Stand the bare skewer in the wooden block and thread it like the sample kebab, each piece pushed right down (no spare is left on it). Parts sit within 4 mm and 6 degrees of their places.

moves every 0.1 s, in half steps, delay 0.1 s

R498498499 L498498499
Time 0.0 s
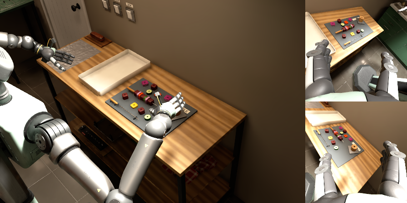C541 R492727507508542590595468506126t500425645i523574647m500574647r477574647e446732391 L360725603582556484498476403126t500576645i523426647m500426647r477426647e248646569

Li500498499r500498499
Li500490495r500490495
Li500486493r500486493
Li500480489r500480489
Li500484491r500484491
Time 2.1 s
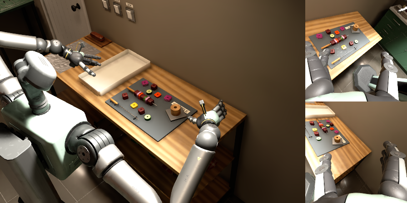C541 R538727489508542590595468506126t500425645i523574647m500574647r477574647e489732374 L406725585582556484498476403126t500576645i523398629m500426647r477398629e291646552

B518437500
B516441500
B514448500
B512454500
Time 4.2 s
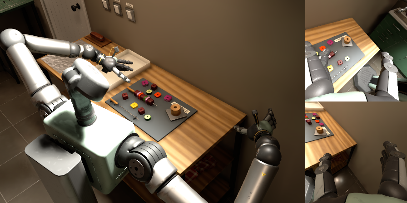C541 R580727472508542590595468506126t500425645i523574647m500574647r477574647e535732355 L448725568582556484498476403126t500575645i523398629m500427647r477398629e337646533

Lt500489500m500510500
Lt500490500m500511500
Lt500492500m500511500
Lt500494500m500511500
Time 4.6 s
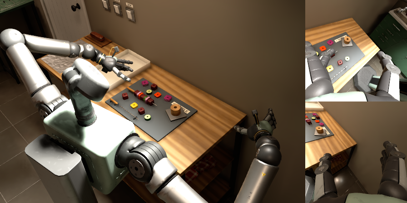C541 R581727472508542590595468506126t500425645i523574647m500574647r477574647e535732355 L448724568582556484498476403106t500563646i523398629m500439647r477398629e337645533

Lt500494499m500511500
L497498498t500494499m500511500
Lt500493499m500511500
L497498498t500492500m500511500
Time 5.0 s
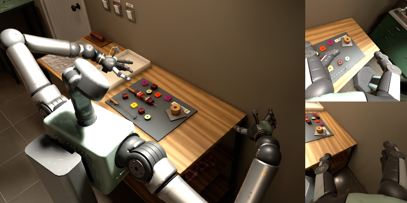C541 R581727472508542590595468506126t500425645i523574647m500574647r477574647e535732355 L448724568582556484498476403086t500556645i523398629m500452647r477398629e337645533

L497498498t500491500m500512500
Lt500491500m500512500
Lt500491500m500512500
Lt500491500m500512500
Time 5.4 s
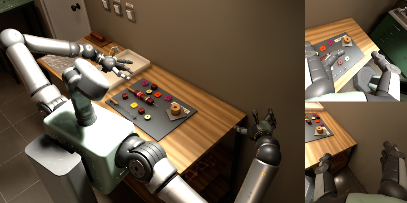C541 R581727472508542590595468506126t500425645i523574647m500574647r477574647e535732355 L448724568582556484498476403065t500548645i523398629m500465647r477398629e336645533

Lt500491500m500506500
Lt500490500m500506500
Lt500489500
L496498500t500488500
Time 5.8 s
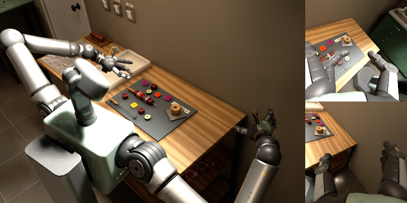C541 R581727472508542590595468506126t500425645i523574647m500574647r477574647e535732355 L448724568582556484498476403045t500538645i523398629m500475647r477398629e336645533

L493498503498496499500t500488500
L489496510498494499500t500494499m500510497
L484496514497492498500t500499500m500500499
L481496519497488498500t500498500m500499500e479514496
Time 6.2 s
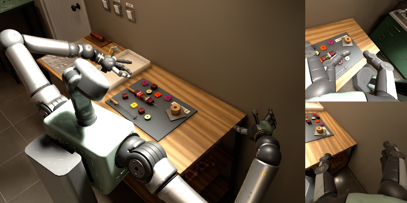C541 R581727472508542590595468506126t500425645i523574647m500574647r477574647e535732355 L447724569582555486500475403030t500527645i523398629m500479647r477398629e335646532

L478496524494486498500t500497500e474518496
L473496528492484497500t500497500e473522495
L470498528490482496500e469526492
L467500529489480495500e465530492
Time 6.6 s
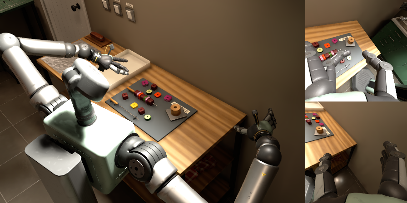C541 R581727472508542590595468506126t500425645i523574647m500574647r477574647e535732355 L442723574584553492509470405028t500525645i523398629m500479646r477398629e330649531

L466500531486478496500e465532492
L464504531484478495500e464538494
L465508530483478494500e464544494
L468512527481476493500e465548495
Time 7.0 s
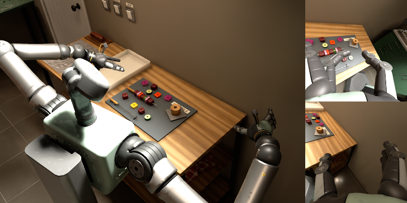C541 R580727472508542590595468506126t500425645i523574647m500574647r477574647e535732355 L435724581587550500523460411028t500524645i523398629m500479646r477398629e322657529

L472518525477476492500e466556497
L477522521475478491500e468562501
L484528518473480490500e472566503
L491530514472482492500e479570508
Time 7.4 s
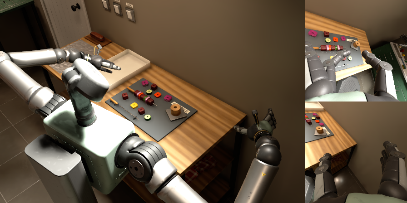C541 R580727472508542590595468506126t500425645i523574647m500574647r477574647e535732355 L430727588589545507534444425028t500524645i523398629m500479646r477398629e314668528

L502534508469484492500e485572512
L513538501467486493500e493574519
L525540494467488493500e502574523
L536540487465492495500e511574528
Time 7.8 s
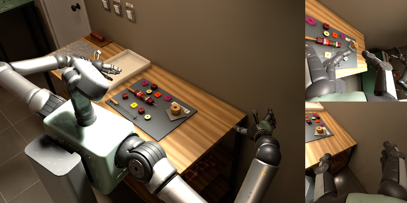C541 R580727472508542590595468506126t500425645i523574647m500574647r477574647e535732355 L430735590591541508538426444028t500524645i523398629m500479646r477398629e311684531

L546540479466496497500e519572533
L557534474467498500500
L566534466466502502500
L575530460467506503500e548556547
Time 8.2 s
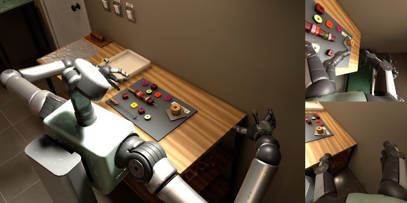C541 R580727472508542590595468506126t500425645i523574647m500574647r477574647e535732355 L440744586592540500538414467028t500524645i523398629m500479646r477398629e314699537

L579526453471508508500e558542551
L581520447474510512500e566528553
L580520441476512516500e571518552
L575514441481512519500e575506550
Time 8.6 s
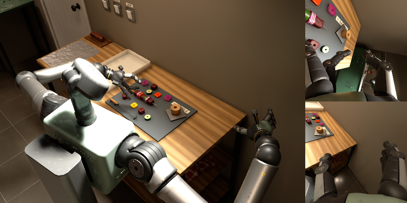C541 R580727472508542590595468506126t500425645i523574647m500574647r477574647e535732355 L460751575588544483543411487028t500524645i523398629m500479646r477398629e331709551

L568514441485512524500e581496549
L561512441488512526500e584486546
L554510444495512527500e586472543
L545510451500510531500e586460536
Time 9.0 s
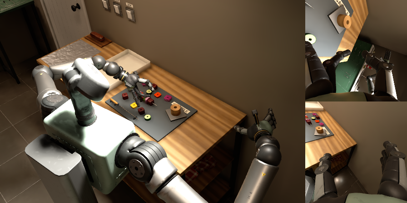C541 R581727472508542590595468506126t500425645i523574647m500574647r477574647e535732355 L473754563579555471555417492028t500524645i523398629m500479646r477398629e343708558

L533508459503508533500e586454533
L523506467508506536500e586440526
L513504480513504536500e581434518
L503502495515500536500e575430509
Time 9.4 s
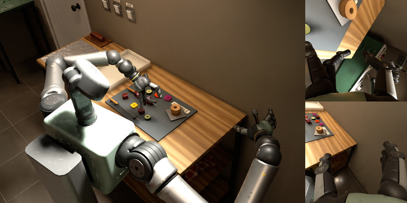C541 R581727472508542590595468506126t500425645i523574647m500574647r477574647e534732355 L481757554561573468573433486028t500524645i523398629m500479646r477398629e362698565

L491502506520494536500e571426500
L478500519521488537500e561424494
L464500534521482537500e553424486
L448498548523476536500e542426482
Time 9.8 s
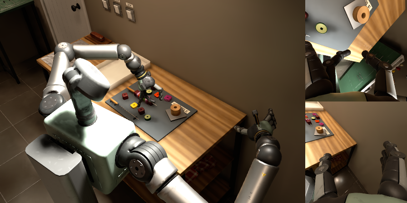C541 R581727472508542590595468506126t500425645i523574647m500574647r477574647e534732355 L479758556539590482589458483028t500524645i523398629m500479646r477398629e376682565

L431496561523468536500e530430479
L418492566521462534500e521438478
L408490570520456532500e512442477
L405488568521456527500e507450478
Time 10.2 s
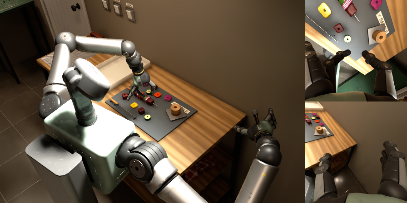C541 R581727472508542590595468506126t500425645i523574647m500574647r477574647e535732355 L465758569516599503599484500028t500524645i523398629m500479646r477398629e382667561

L403484564518456523500e501456479
L408480556518458521500e498462480
L412480549517460518500e497468482
L416478544516462515500e496472483
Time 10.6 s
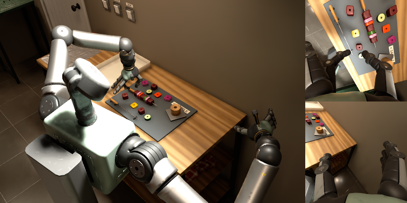C541 R581727472508542590595468506126t500425645i523574647m500574647r477574647e534732355 L445755583494598518595500532028t500524645i523398629m500479646r477398629e381657556

L424478537516466512500e497474486
L431478530514470511500e499478487
L440480524511476509500e499482487
L449482520509480508500e499486490
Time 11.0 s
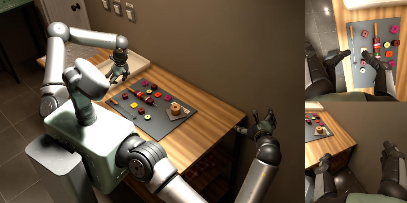C541 R581727472508542590595468506126t500425645i523574647m500574647r477574647e534732355 L428750592479594526583503556028t500524645i523398629m500479646r477398629e379651553

L460484515508484505500e500490493
L470488510507488504500e500492496
L480492506503492502500e504496498
L489496502502496501500
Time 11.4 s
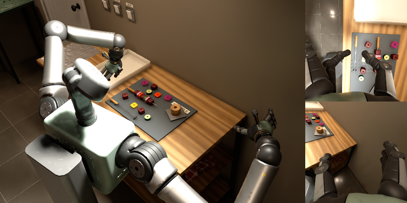C541 R581727472508542590595468506126t500425645i523574647m500574647r477574647e535732355 L419747595472592528575503566028t500524645i523398629m500479646r477398629e378649551

hold
hold
L497516498
L496534500
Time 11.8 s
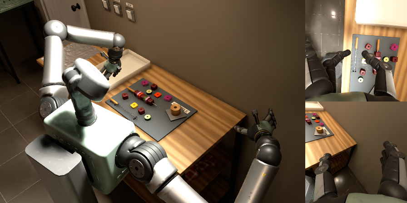C541 R581727472508542590595468506126t500425645i523574647m500574647r477574647e535732355 L418746596471591528574503567028t500524645i523398629m500479646r477398629e378648551

L497550501
L497560501
L496566500
L494570501
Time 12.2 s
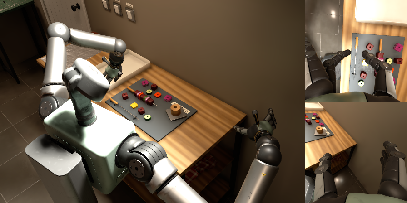C541 R581727472508542590595468506126t500425645i523574647m500574647r477574647e535732355 L418756596471591528574503567028t500524645i523398629m500479646r477398629e379653554

L496570502e508554529
L497572501e506558528
L496572500e505564527
L496570500e505560522
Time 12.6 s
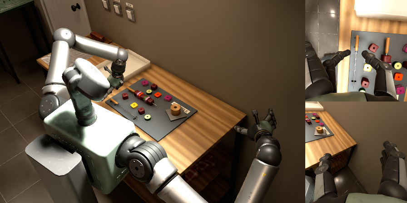C541 R581727472508542590595468506126t500425645i523574647m500574647r477574647e534732355 L418772596471591528574503567028t500524645i523398629m500479646r477398629e381664560

L497568501e503564521
L497568501e503562518
L496558500e503554514
L497544498e501546510
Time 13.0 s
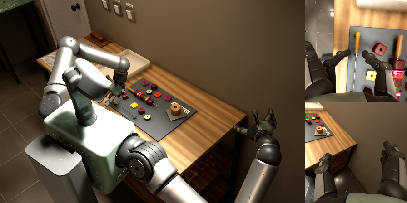C541 R581727472508542590595468506126t500425645i523574647m500574647r477574647e534732355 L418789597471591528574503567028t500524645i523398629m500479646r477398629e382680565

L498530499e498532506
L497520498t500498500m500501500
L498510499t500495500m500505500
L498506499
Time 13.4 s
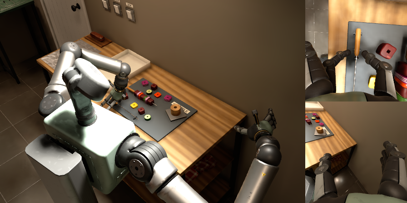C541 R581727472508542590595468506126t500425645i523574647m500574647r477574647e534732355 L418795597471592528574503567027t500524645i523398629m500479646r477398629e382685566

Lt500495500m500505500
Lt500495500m500505500
Lt500495500m500505500
Lt500500499m500505500
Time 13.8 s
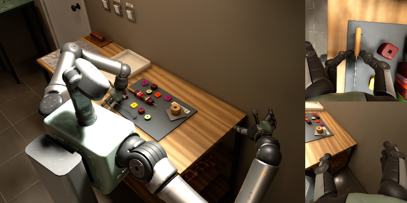C541 R581727472508542590595468506126t500425645i523574647m500574647r477574647e534732355 L418796597471592528574503567017t500519645i523398629m500484647r477398629e382685566

Lt500497499m500504499
Lt500494497i500502502m500508496r500502502
Lt500491497i500506505m500512494r500506505
Li500508506m500510496r500508506
L496498502502500501500t500496499i500507506m500506498r500507506
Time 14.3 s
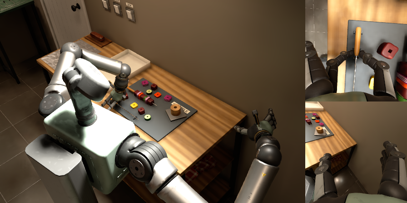C541 R581727472508542590595468506126t500425645i523574647m500574647r477574647e534732355 L418796596471592528574503567009t500515644i523401632m500488645r477401632e382685566

Lt500496499i500506505m500507498r500506505
Lt500495499i500507505m500509497r500507505
L497488501501500498500i500504503m500511496r500504503
L497476501499498497500t500494498m500512495
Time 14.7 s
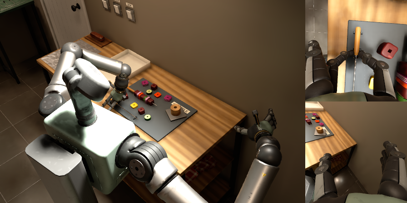C541 R581727472508542590595468506126t500425645i523574647m500574647r477574647e534732355 L418796596471591529574503567008t500514644i523410639m500488646r477410639e382685566

L504458500498494492500t500495498i500499499m500511496r500499499
L510442495497492486500t500495498m500506498
L521426492495488478500t500495499
L531418489494484472500t500503502i500485488m500494504r500485488
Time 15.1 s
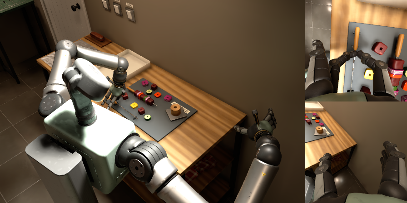C541 R581727472508542590595468506126t500425645i523574647m500574647r477574647e534732355 L420786596477594526571498571000t500510643i523413641m500496643r477413641e377681565

L539422487494482468500t500500502m500498503
L542432486493482470500t500498502m500499503e463476488
L527460491496488481500t500497501m500503501
L509486496t500496500
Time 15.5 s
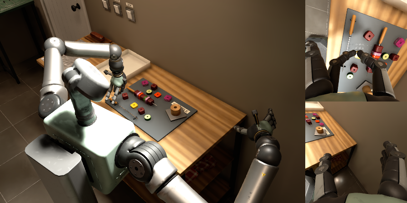C541 R580727472508542590595468506126t500425645i523574647m500574647r477574647e534732355 L429770593495598520559487580000t500510645i523402633m500493647r477402633e366675562

Lt500498499m500504498
Lt500494498i500498498m500509496r500498498
Lt500496498i500501501m500506497r500501501
L493496500t500497499i500499500m500505498r500499500
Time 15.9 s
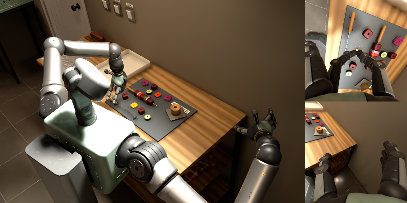C541 R581727472508542590595468506126t500425645i523574647m500574647r477574647e535732355 L429770593496598520558486580000t500509645i523402633m500495646r477402633e365674562

L482488505t500502499i500497498m500498499r500497498
L474482512501504506500t500510500i500496497m500489500r500496497
L463484517503508514500t500514500i500496496m500484500r500496496
L458492518503512521500t500513500i500497497r500497497
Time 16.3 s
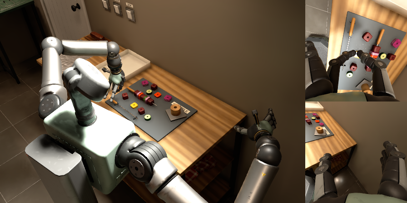C541 R580727472508542590595468506126t500425645i523574647m500574647r477574647e535732355 L425767595493598520561488579005t500513645i523400631m500490646r477400631e363673561

L457506520505516527500i500497497r500497497
L461520520508518529500i500497498m500496500r500497498
L469532516507516526500t500502500
L479536510504512519500i500497497r500497497
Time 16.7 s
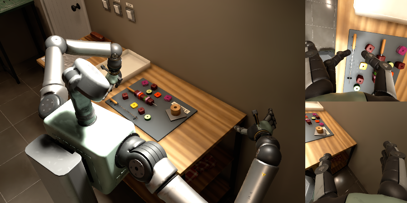C541 R581727472508542590595468506126t500425645i523574647m500574647r477574647e535732355 L417770600478594526571497570027t500523645i523400631m500479647r477400631e368672562

L487534506502506511500
L493528500501504506500
L496516500
L498506499
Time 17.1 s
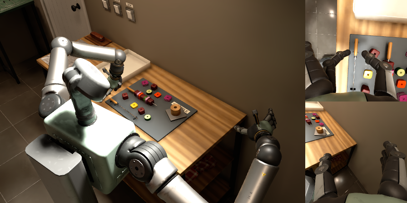C541 R581727472508542590595468506126t500425645i523574647m500574647r477574647e535732355 L414777601471591529574502567027t500523645i523398629m500478646r477398629e373675564

hold
hold
L498516499
L498536499e518514505
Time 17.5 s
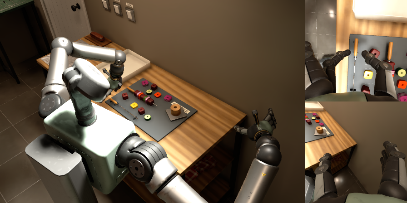C541 R581727472508542590595468506126t500425645i523574647m500574647r477574647e534732355 L415778601472591529574502567027t500523645i523397629m500478646r477397629e374677564

L498552499
L498558499502500501500
L497556498
L498544499
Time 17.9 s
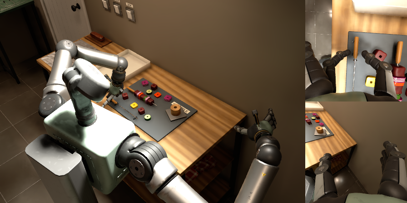C541 R581727472508542590595468506126t500425645i523574647m500574647r477574647e535732355 L415789601471591529574503567027t500523645i523397629m500478646r477397629e377681565

L498532499
L497520498t500499500m500501500
L497512501t500495500m500505500
L497506501
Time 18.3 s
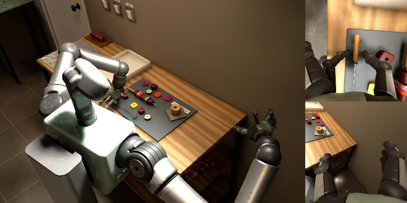C541 R581727472508542590595468506126t500425645i523574647m500574647r477574647e535732355 L415796601471591529574502567027t500523645i523397629m500479646r477397629e379685566

Lm500505500
Lt500495500m500505500
L498498499t500495500m500505500
Lm500505500
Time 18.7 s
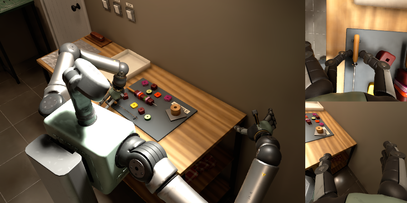C541 R581727472508542590595468506126t500425645i523574647m500574647r477574647e535732355 L415796601471591529574502567016t500518645i523397629m500484647r477397629e380686566

Lt500495500m500501500
Lt500495500m500500499
Lt500499500m500502499
Lt500497499i500502502m500510497r500502502
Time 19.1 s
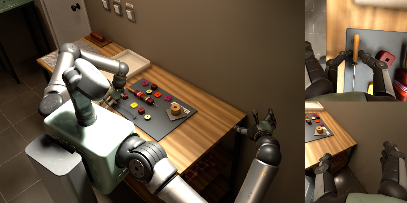C541 R581727472508542590595468506126t500425645i523574647m500574647r477574647e535732355 L415796601471591529574502567011t500514645i523397629m500484647r477397629e380686566

Lt500494497i500506505m500516494r500506505
Lt500491495m500519492
L498498499i500506505m500517493r500506505
L500488500499500497500t500490496i500506505m500517493r500506505
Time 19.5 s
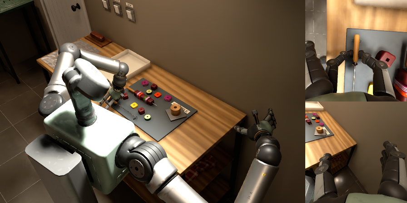C541 R581727472508542590595468506126t500425645i523574647m500574647r477574647e535732355 L415796601471591529574502567009t500513644i523402633m500487646r477402633e380686566

L501474498499498497500i500506505r500506505
L505458496498494492500i500507505r500507505
L511444493497492486500i500507504r500507504
L523428491495488478500
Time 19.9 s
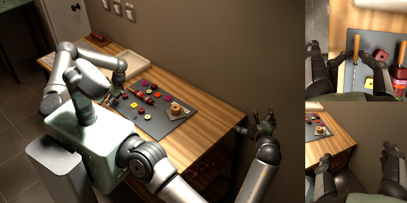C541 R581727472508542590595468506126t500425645i523574647m500574647r477574647e535732355 L417788600476593527572498570008t500514645i523411640m500487646r477411640e374681565

L533424485494484472500i500505503r500505503e458466488
L541426483493482470500i500507504r500507504
L547432482493482470500
L552442481493480470500
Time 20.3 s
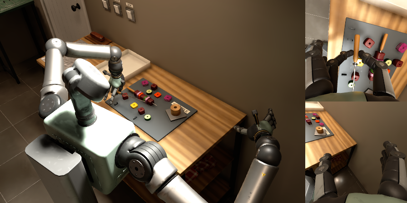C541 R580727472508542590595468506126t500425645i523574647m500574647r477574647e535732355 L424773597491597521562488577008t500514645i523416643m500487646r477416643e367676563

L556448479494480468500
L556454479494482468500
L554460478493482467500
L560466476493482467500
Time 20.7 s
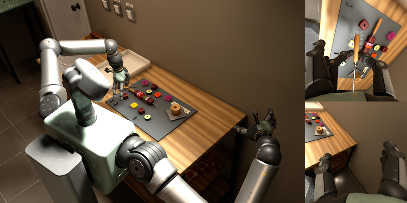C541 R581727472508542590595468506126t500425645i523574647m500574647r477574647e535732355 L437763593512598517547479586008t500514645i523419644m500487646r477419644e360675561

L561470475493482467500e489504498
L563474476494480468500
L561480475494482468500
L562486473493482467500
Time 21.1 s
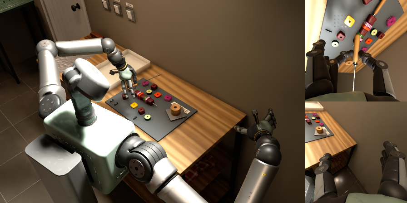C541 R581727472508542590595468506126t500425645i523574647m500574647r477574647e535732355 L452756587533593515528475593008t500514645i523419644m500487646r477419644e357676561

L564488474493482467500
L564492474494482468500
L565496472494482468500
L568502472493482467500e507522507
